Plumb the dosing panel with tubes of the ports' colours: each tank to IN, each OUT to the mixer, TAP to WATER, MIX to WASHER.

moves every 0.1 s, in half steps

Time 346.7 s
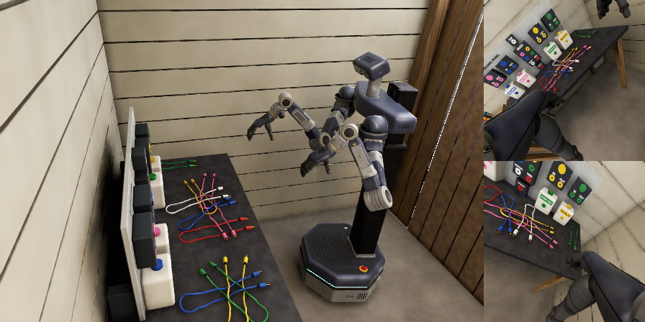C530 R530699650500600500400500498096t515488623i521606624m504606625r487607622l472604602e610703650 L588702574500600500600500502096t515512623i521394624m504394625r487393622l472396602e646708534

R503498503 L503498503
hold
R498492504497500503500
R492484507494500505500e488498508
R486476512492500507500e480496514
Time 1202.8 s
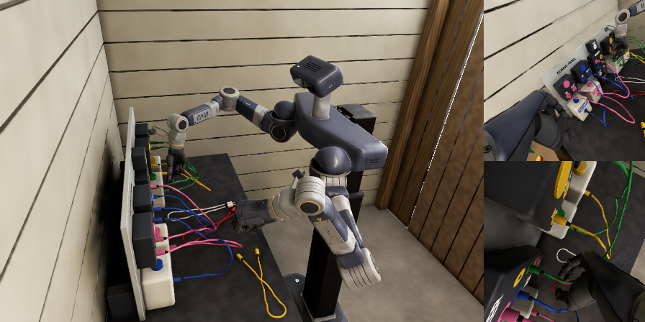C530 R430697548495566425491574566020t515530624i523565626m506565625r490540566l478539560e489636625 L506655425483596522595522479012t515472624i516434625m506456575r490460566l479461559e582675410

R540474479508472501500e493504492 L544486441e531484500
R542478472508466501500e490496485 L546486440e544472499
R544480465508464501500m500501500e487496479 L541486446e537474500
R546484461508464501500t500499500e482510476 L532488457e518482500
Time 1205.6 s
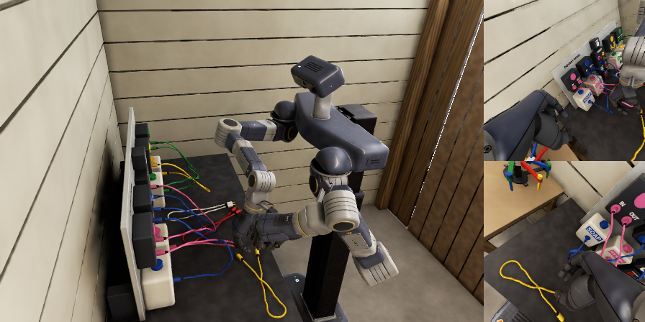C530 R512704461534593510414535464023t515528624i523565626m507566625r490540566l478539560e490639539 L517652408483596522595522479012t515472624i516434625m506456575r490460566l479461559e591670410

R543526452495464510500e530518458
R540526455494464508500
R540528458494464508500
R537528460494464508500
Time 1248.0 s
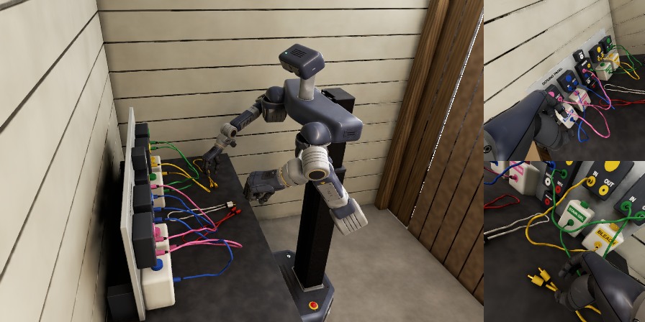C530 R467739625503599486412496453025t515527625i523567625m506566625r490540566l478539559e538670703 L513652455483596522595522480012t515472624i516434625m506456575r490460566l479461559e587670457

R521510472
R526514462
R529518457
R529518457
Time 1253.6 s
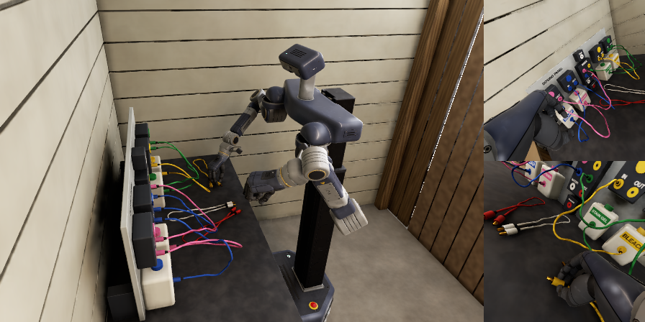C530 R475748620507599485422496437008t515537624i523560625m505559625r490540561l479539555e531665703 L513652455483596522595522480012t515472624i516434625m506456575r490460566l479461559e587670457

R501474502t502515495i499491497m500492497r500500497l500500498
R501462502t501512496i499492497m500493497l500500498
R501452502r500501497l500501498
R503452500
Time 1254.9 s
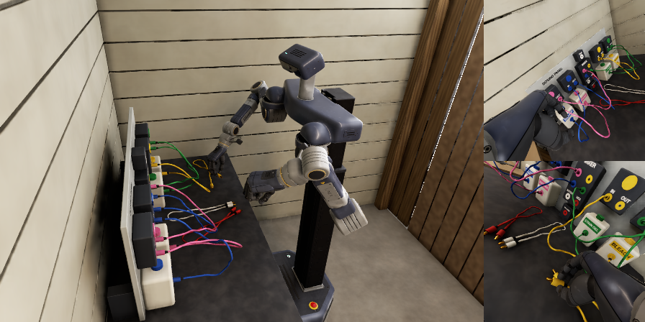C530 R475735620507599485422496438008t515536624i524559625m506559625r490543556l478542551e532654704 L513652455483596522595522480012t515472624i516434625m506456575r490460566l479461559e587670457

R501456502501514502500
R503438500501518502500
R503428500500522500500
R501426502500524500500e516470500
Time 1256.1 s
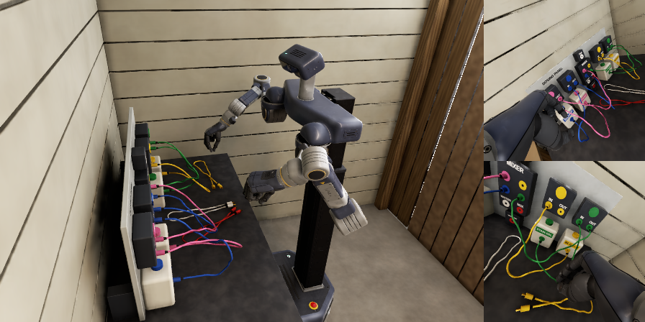C530 R468700622496599484400495495000t515541624i524552626m507552625r490540566l479539559e531644703 L513652455483596522595522480012t515472624i516434625m506456575r490460566l479461559e586670457

Rt502518493i498492497m499491496r500500497l500500497e492498499
Rt502521491i497490496m499489495l501500497
Rt501511496i498494498m500494497r500500497l501501497
Rt500506498i499497499m500497499l501500498
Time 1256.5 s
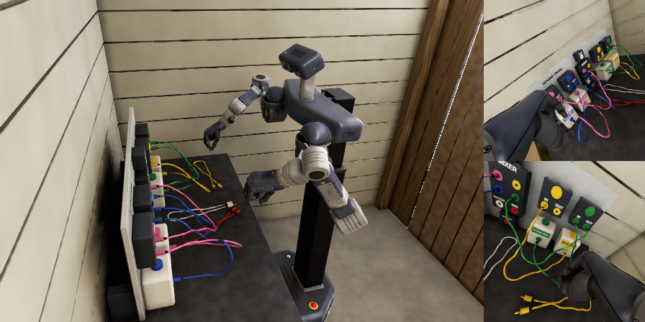C530 R468700622496599484400495498000t516545623i523552625m506550625r490540563l479539557e529644703 L513652455483596522595522480012t515472624i516434625m506456575r490460566l479461559e587670457

R501510502500496500500t500502498i500499499m499500499l501500500 L501498502
R503524503500488500500t500497500i501502500m499504500r500500502l500500502
R504544505500480500500t500490500i501508500m500510500r500501504l500500503
R505562506500472500500t500492501i500505500m500507501l500500503
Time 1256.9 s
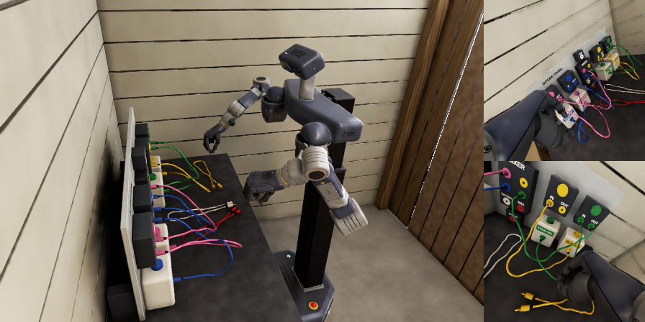C530 R468704622497599484400496491000t515543623i524553625m506553624r490540563l479539557e532648704 L513652455483596522595522480012t515472624i516434625m506456575r490460566l479461559e587669457

R505572509500466500500t500489501i500508500m500509501r500500502l500500502e529528507
R507576508500464500500t500494501m500504501e520516504
R505578506498464501500t500493500i500506500m500506500e502506499
R504578505498464501500t500496500m500503500e483490499
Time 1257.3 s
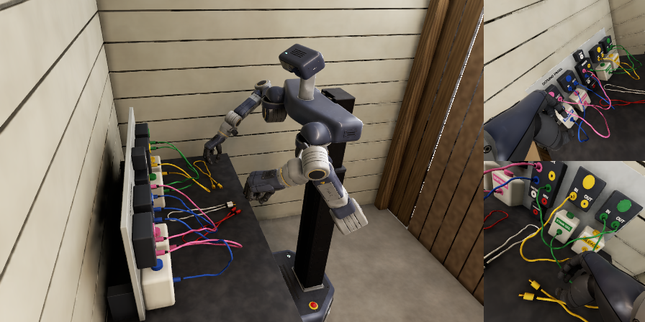C530 R469722623502599483407496463017t515531624i524563625m506563626r490540566l479539559e536652704 L513652455483596522595522480012t515472624i516434625m506456575r490460566l479461559e587670457

R505574506500464500500t500496500i500504500m500504499e462480493
R505566506500468500500m500502500e450470490
R504548505501476502500e451470489
R503530503501486502500e461480488
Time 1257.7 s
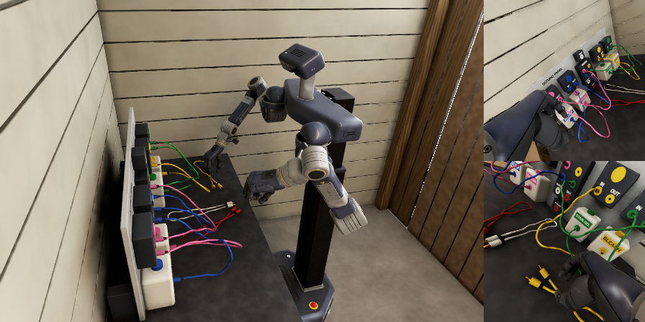C530 R470737624506599485418496442024t515527624i524566625m506566625r490540566l479539559e526647703 L513652455483596522595522480012t515472624i516434625m506456575r490460566l479461559e587669457

R504514502500494500500e482492494
hold
R501498502
hold
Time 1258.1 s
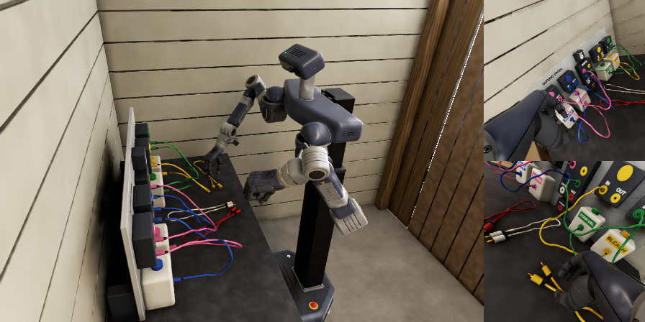C530 R470738624506599485420496440024t515527624i524566625m506566625r490540566l479539559e524645702 L513652455483596522595522480012t515472624i516434625m506456575r490460566l479461559e587669457

hold
R508506493t500501500m500499500
R515512487t500502500i500498500m500498500
R521520479498502501500t500506499m500497499
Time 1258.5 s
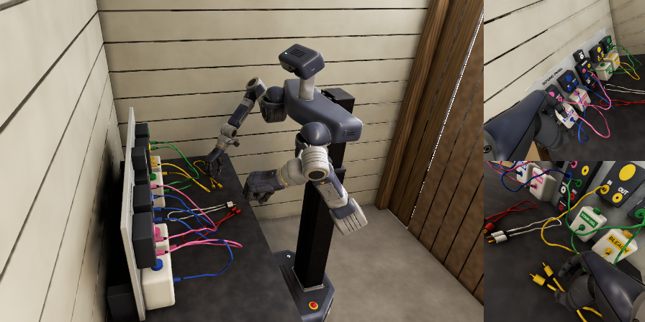C530 R472740623506599485420496440023t515528624i524566625m506566625r490540566l479539559e526650703 L513652455483596522595522480012t515472624i516434625m506456575r490460566l479461559e587669457

R525526474498504501500t500501500m500499500
R523528472500504500500t500506499i499498500m500497499
R520526477500504500500t500498500i500499500m500500501
R514520485
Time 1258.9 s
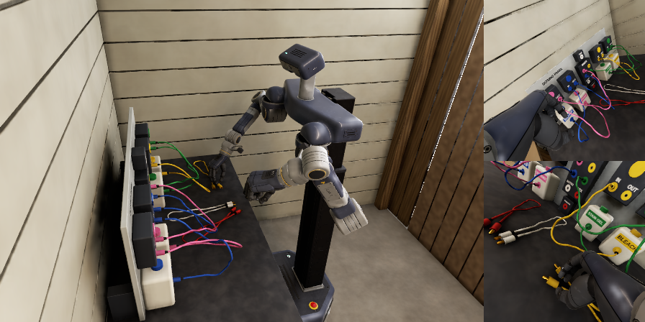C530 R476745618505599484418495442017t515532624i523564625m506563625r490540566l479539559e534669703 L513652455483596522595522480012t515472624i516434625m506456575r490460566l479461559e587669457

R509512495t500497501m500501500
R508506503
R509502508
R509504508
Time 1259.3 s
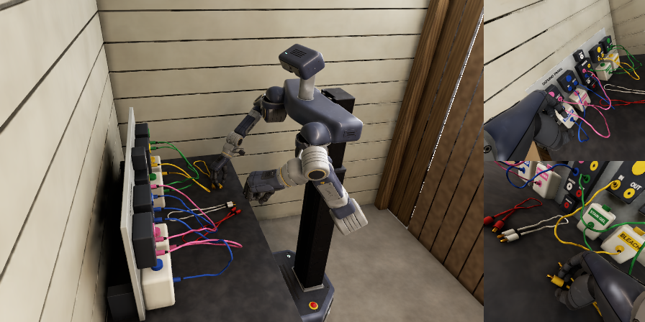C530 R478748617505599484418495443020t515529625i524564625m506564625r490540566l479539559e536671702 L513652455483596522595522480012t515472624i516434625m506456575r490460566l479461559e587669457

R507506505
R503508500
R501510502
R501506502
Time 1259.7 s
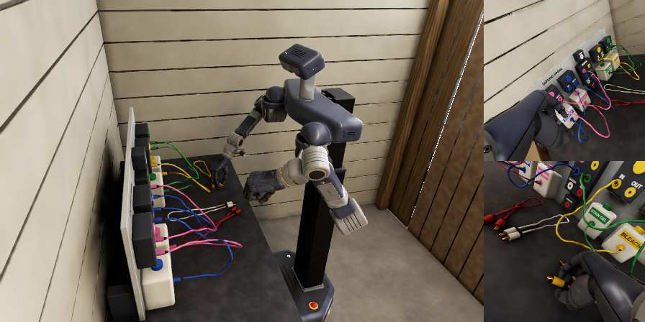C530 R478749617505599484418495443019t515529625i524564625m506563624r490540566l479539559e537672702 L513652455483596522595522480012t515472624i516434625m506456575r490460566l479461559e587669457

Rm500502501
hold
Rt500505500i500496500m500498501
Rt500506500m500497501
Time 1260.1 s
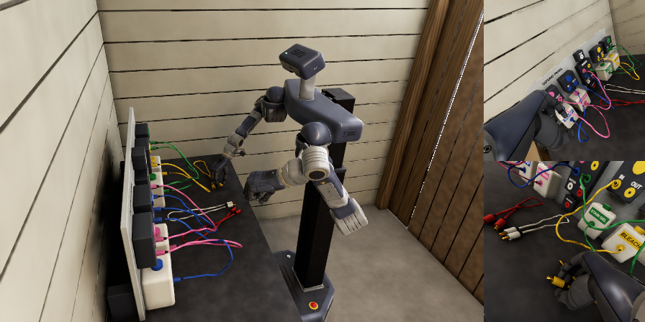C530 R478749617505599484418494443018t515530625i524563625m506562625r490540566l479539559e537672702 L513652455483596522595522480012t515472624i516434625m506456575r490460566l479461559e587669457

Rt500506500i500495500m500497501
Ri500495500m500496501
Rt500505498i499498499m500498499
Rt501513495i499495498m500495497r500500498l500500498
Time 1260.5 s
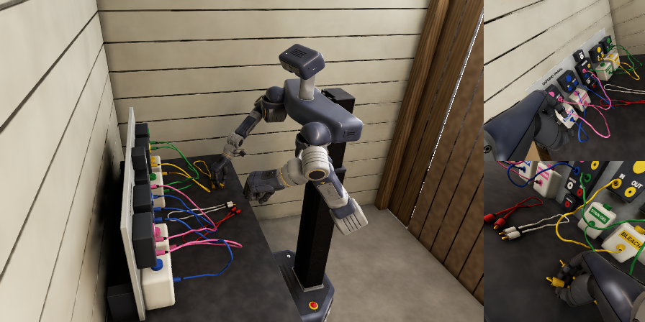C530 R478749617505599484418495443011t515533625i524559626m506559626r490540566l479539559e537672702 L513652455483596522595522480012t515472624i516434625m506456575r490460566l479461559e587669457

Rt502521492i498492496m499492495r500500497
Rt502522492i498490497m499491496l501500497
Rr500500497
R501496502r500500497l501501498
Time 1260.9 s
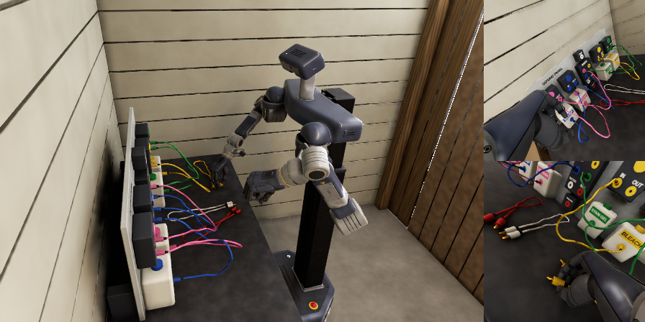C530 R478749617505599484418495443009t515536624i524560625m506559625r490540563l479539556e537672702 L513652455483596522595522480012t515472624i516434625m506456575r490460566l479461559e587669457

R501490502i498489496l500500498
R501478502m500490496r500500497l500500498
R503466500
R503456500t502521492r500501497l500501498
